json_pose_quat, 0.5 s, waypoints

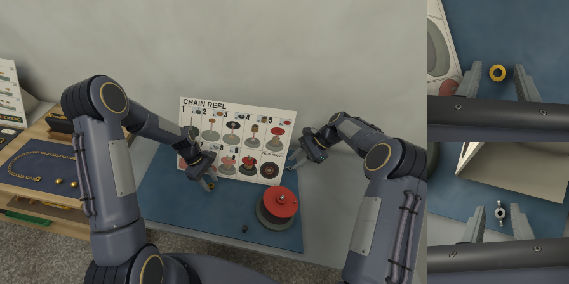R 598 -147 68, -21 45 -87, 91 42 0, 34. L 428 148 36, -13 -49 -86, -96 26 0, 44. Base. Camera 49 23 728, 63 19 -75, 29 -96 0
{"right": {"position": [0.598, -0.147, 0.068], "rotation": [0.217, -0.520, -0.814, -0.138], "gripper": 0.034}, "left": {"position": [0.428, 0.148, 0.036], "rotation": [0.207, 0.586, -0.767, 0.158], "gripper": 0.044}, "base": [0.000, 0.000, 0.000]}

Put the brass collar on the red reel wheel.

{"right": {"position": [0.597, -0.147, 0.068]}, "left": {"position": [0.428, 0.147, 0.029], "rotation": [0.206, 0.586, -0.768, 0.159], "gripper": 0.004}}
